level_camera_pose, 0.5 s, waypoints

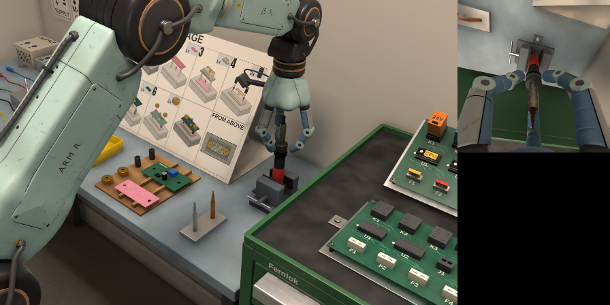R 120 494 822, 0 100 -1, 83 0 55, 32, tips 0 -24 147, 20 12 146, -21 12 146. Base. Camera 641, 2 54 84, 100 -3 0
R530624456500600499583500555032t500500500i500500500m500500500 B500500500

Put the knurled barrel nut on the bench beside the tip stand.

R530624456500600499590500456032m501500500 B501500500
